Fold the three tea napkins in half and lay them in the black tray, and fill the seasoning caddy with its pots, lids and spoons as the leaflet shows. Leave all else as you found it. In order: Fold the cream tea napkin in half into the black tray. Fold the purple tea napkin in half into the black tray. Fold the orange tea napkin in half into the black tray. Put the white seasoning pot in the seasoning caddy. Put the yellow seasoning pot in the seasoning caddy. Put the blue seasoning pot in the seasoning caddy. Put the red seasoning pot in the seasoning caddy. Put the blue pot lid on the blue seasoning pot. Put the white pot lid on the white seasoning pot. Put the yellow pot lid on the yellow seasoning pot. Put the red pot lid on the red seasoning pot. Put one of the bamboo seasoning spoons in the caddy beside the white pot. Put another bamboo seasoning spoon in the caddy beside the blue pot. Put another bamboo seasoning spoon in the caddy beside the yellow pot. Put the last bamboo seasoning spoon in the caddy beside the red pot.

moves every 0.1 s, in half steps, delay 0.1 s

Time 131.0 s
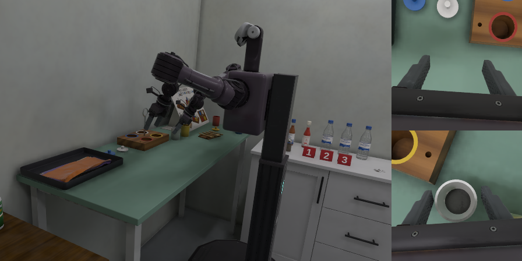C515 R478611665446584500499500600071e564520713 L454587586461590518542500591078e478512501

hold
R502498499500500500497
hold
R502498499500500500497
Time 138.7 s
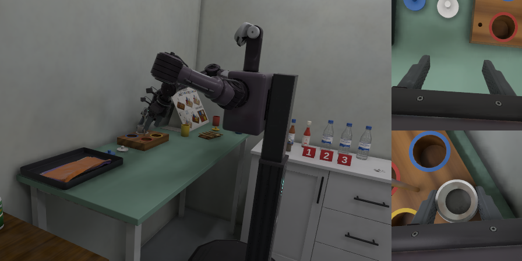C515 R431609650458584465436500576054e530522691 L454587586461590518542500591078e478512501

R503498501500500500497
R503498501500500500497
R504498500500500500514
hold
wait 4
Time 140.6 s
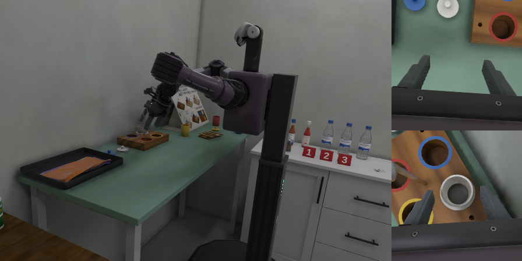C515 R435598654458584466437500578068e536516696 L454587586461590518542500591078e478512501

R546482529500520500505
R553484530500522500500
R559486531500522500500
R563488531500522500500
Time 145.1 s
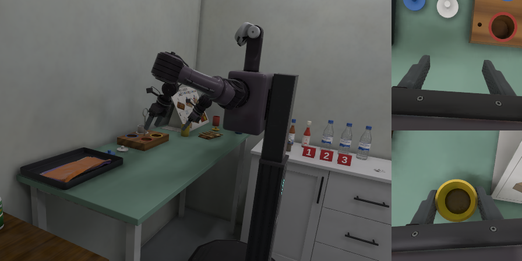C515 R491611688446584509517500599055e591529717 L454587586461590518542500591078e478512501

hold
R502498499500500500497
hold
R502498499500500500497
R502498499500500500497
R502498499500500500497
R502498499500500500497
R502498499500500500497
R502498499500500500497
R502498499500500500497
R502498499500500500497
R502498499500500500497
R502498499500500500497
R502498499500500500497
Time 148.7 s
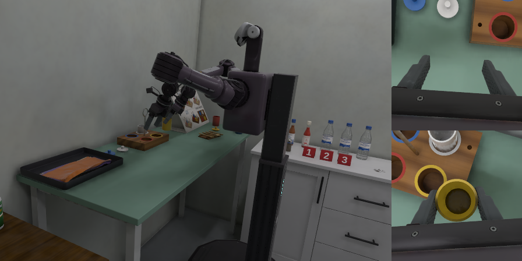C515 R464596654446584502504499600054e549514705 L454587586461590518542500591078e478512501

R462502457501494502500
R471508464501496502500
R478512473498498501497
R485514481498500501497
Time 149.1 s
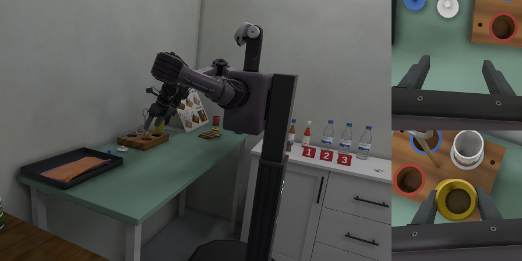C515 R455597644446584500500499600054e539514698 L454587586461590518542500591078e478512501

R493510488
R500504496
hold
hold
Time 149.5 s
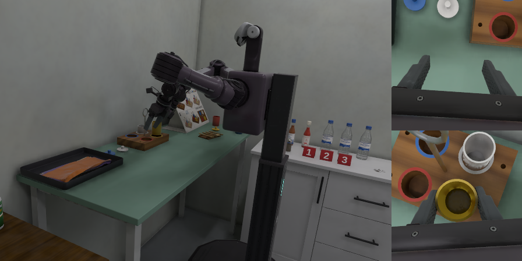C515 R452599641446584500500500600054e536516695 L454587586461590518542500591078e478512501

hold
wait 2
R504496503
hold
R503498501
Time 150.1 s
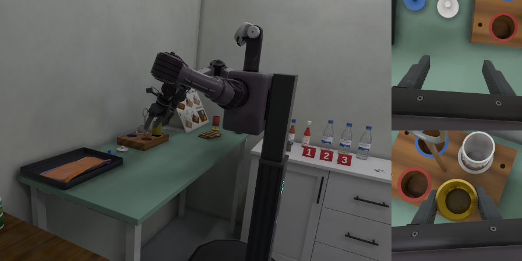C515 R452599642446584500500500600054e536516695 L454587586461590518542500591078e478512501

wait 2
R503498501500500500497
R503502501500500500497
R503506501500500500497
R503508501500500500497
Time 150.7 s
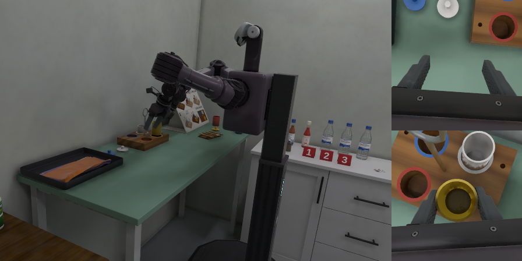C515 R452600642446584500500500600054e536516695 L454587586461590518542500591078e478512501

R503508501500500500497
R503508501500500500497
R503508501500500500497
R503508501501500502497
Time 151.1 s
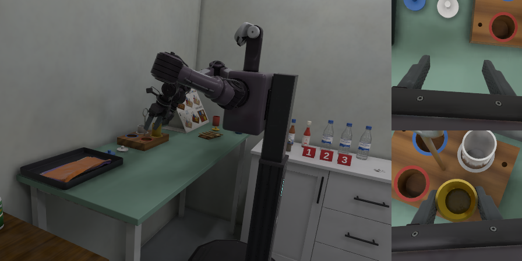C515 R452602642446584500500500600054e535517695 L454587586461590518542500591078e478512501

R503508501501500502497
R503508501500500500497
R503508501500500500497
R503508501
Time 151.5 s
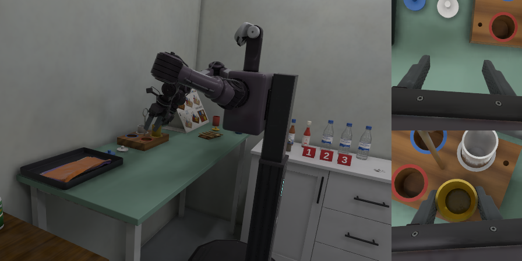C515 R452604642446584500500500600054e535518695 L454587586461590518542500591078e478512501

R504508500500500500497
R504508500500500500497
R503508501500500500497
R501508502500500500497
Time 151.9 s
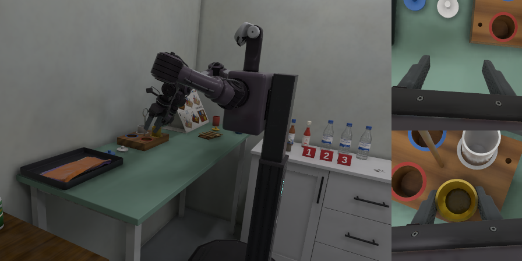C515 R452607642446584500500500600054e534520695 L454587586461590518542500591078e478512501

R503508501500500500497
R503508501500500500497
R503508501498500501497
R503508501498500501497
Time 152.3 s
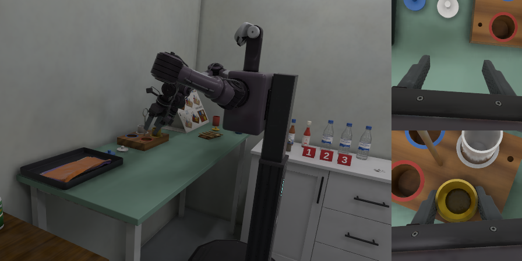C515 R452609642446584500500500600054e534521695 L454587586461590518542500591078e478512501

R503508501
hold
R503498501
R503498501499500498497
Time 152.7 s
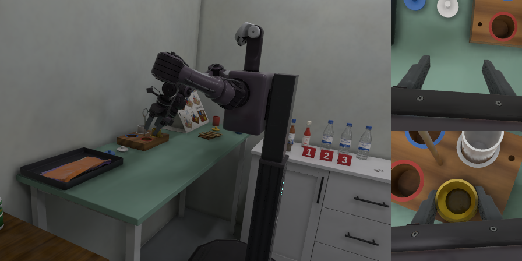C515 R452609642445584500500500600054e534522695 L454587586461590518542500591078e478512501

R503498501500500500497
R503498501500500500497
R503498501500500500497
R503498501500500500497
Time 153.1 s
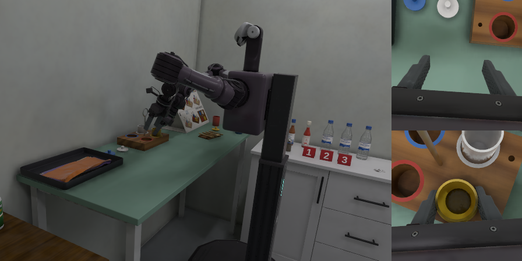C515 R452609642446584500500500600054e534522695 L454587586461590518542500591078e478512501

R503498501500500500514
hold
hold
hold
hold
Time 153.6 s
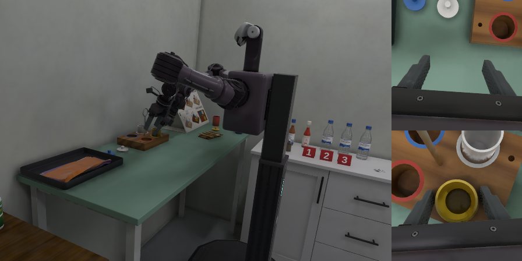C515 R452609642446584500500500600068e534521695 L454587586461590518542500591078e478512501

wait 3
R508484498
R517466497
R524450498
R529444502500500500503
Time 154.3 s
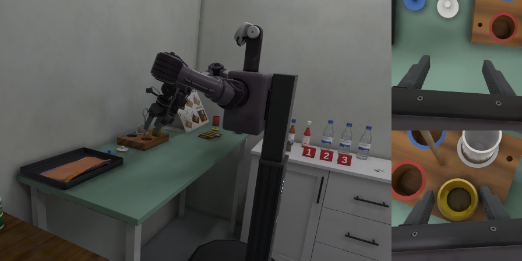C515 R453607642446584500500500600068e535520696 L454587586461590518542500591078e478512501

R529452507500502500500
R530464513500504500500
R531472519500506500500
R536476523500506500500
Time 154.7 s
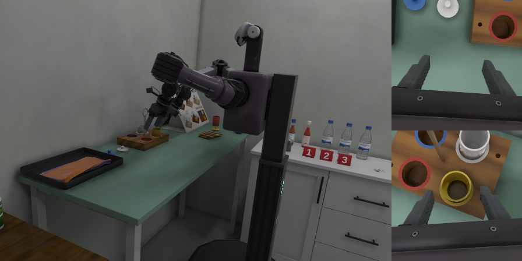C515 R459596643446584500501500600071e540515699 L454587586461590518542500591078e478512501

R540478530502506499500
R543478536500506500503
R544480542500508500500e549490525
R546482545500508500500e553492525
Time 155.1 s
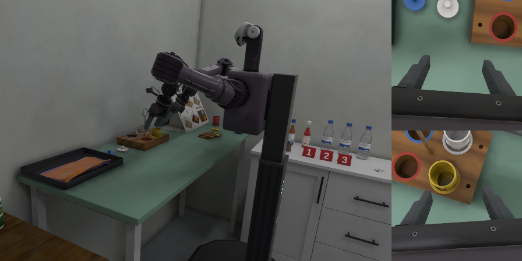C515 R467591649446584503506500600074e548513704 L454587586461590518542500591078e478512501

R549486550500506500500e563502531
R551488558500506500500
R552488565500506500500
R553492566500506500503
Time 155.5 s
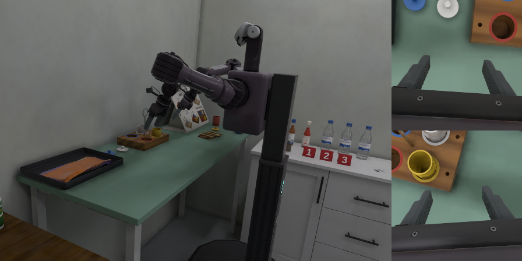C515 R478588660446584506511500599074e563513711 L454587586461590518542500591078e478512501

R551494566500506500500
R545496560502506499500
R533498546502504499500
R523498533
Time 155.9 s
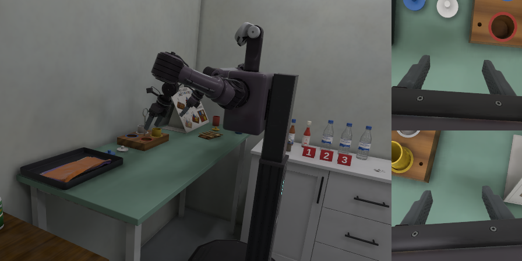C515 R488586675446584508515500599076e582519716 L454587586461590518542500591078e478512501

R513498515500502500500
R505498504
hold
hold
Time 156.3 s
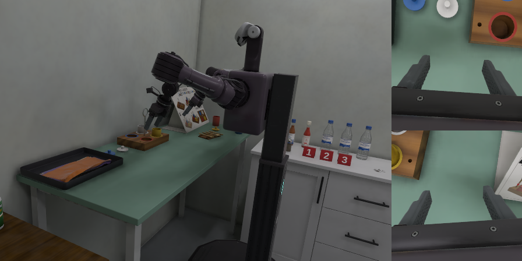C515 R491586679446584509517500599077e588521716 L454587586461590518542500591078e478512501

hold
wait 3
R501498497
hold
hold
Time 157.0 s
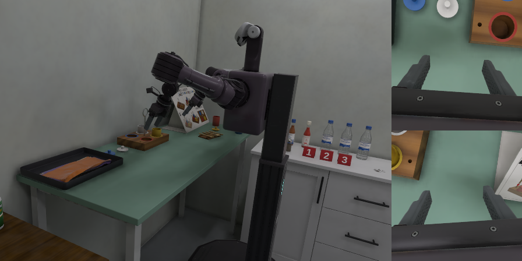C515 R491586679446584509517500599077e588521716 L454587586461590518542500591078e478512501

hold
E493498
E472494
E441488
E408482
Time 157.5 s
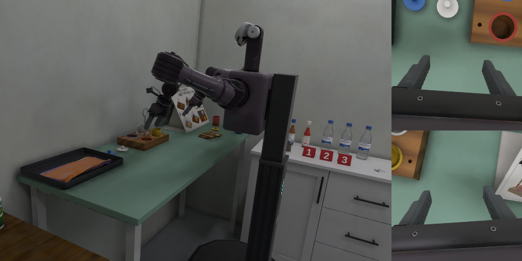C515 R491586679446584509517500599077e588521716 L454587586461590518542500591078e478512501

E380477
E363473
E357472
E364473
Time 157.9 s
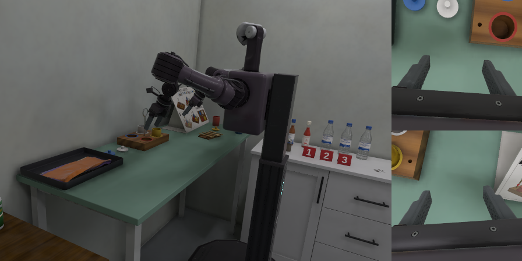C515 R491586679446584509517500599077e588521716 L454587586461590518542500591078e478512501

E383477
E412483
R502500498 E447490
hold
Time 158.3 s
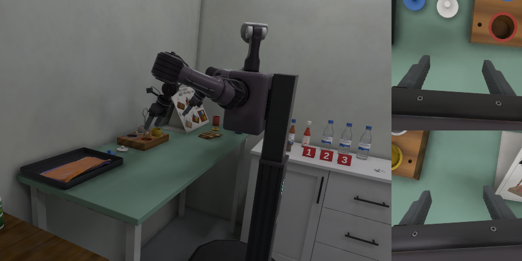C515 R491586679446584509517500599077e588521716 L454587586461590518542500591078e478512501

hold
hold
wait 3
E502500
E516502
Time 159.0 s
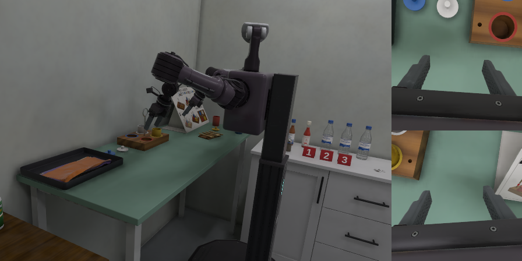C515 R491586679446584509517500599077e588521716 L454587586461590518542500591078e478512501

E542506
E575511
E606516
E630520
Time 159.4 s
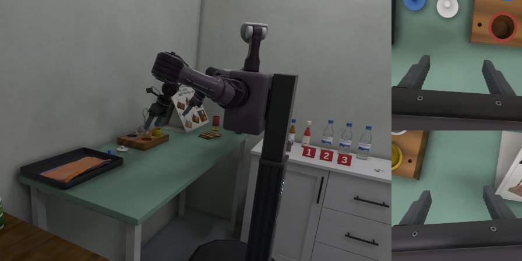C515 R491586679446584509517500599077e588521716 L454587586461590518542500591078e478512501

E643522
E646522
E637520
E617517
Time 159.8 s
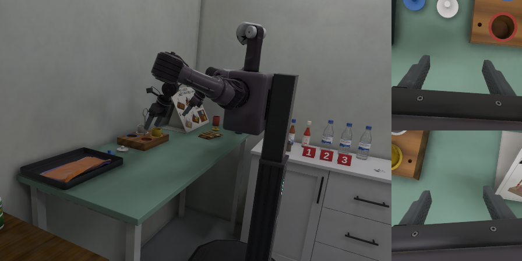C515 R491586679446584509517500599077e588521716 L454587586461590518542500591078e478512501

E587513
E552508
hold
hold
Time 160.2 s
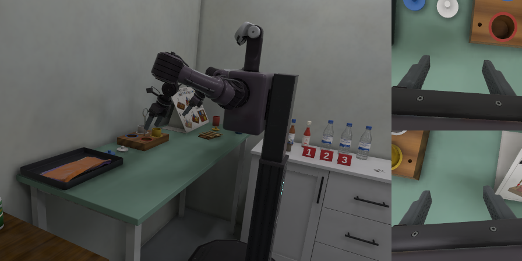C515 R491586679446584509517500599077e588521716 L454587586461590518542500591078e478512501

hold
hold
hold
hold
R505498502500502500500 L507500515500504500500
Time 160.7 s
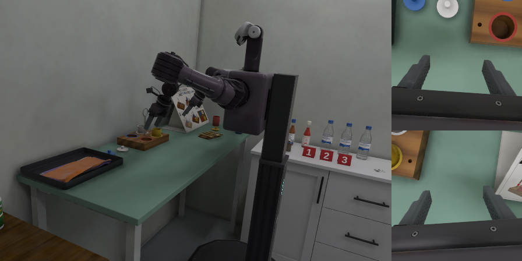C515 R491586679446584509517500599077e588521716 L454587586461590518542500591078e478512501

R510498507500504500500 L512500532501508502500
R516498510500506500500 L520500553502512504500
R519498513500510500500 L524500566503514503500
R520498515500510500500 L524500572503516503500
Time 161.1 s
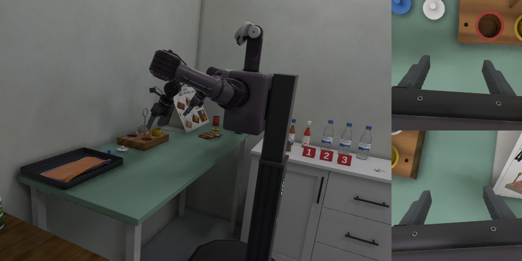C515 R493586681447584511520500598077e589522716 L457587594461590521548500588078e476510507

R519498513500508500500 L525502572503516503500e481484564
R519498513500510500500 L525502572503516503500
R519500513500510500500 L525502570503518503500
R519500513500510500500 L525502570503518503500
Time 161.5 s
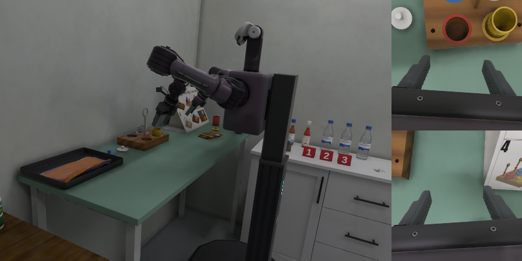C515 R497586684448584515528500596077e593523716 L462588611463589528558499581078e471507521

R519498513500510500500e514496498 L525500570502516504500
R519498513502510499500e511498499 L525500570502516504500
R519498513502510499500e509504500 L526500572503518503500
R520498511500508500500e513508499 L524502571503518503500
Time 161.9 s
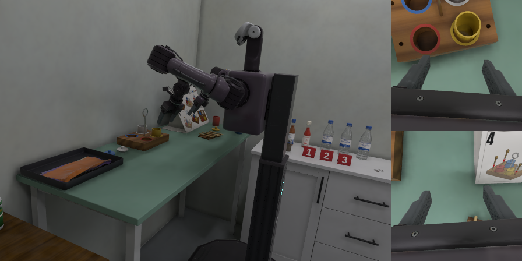C515 R501586687449584519534500594077e596524716 L467589625464587533567499574078e469506535

R520498511500508500500e514506498 L525502570503516503500
R519498513500510500500 L525500568503516503500
R519498513500510500500 L525500568503516503500
R518498511500510500500 L525500570503516503500e508502556
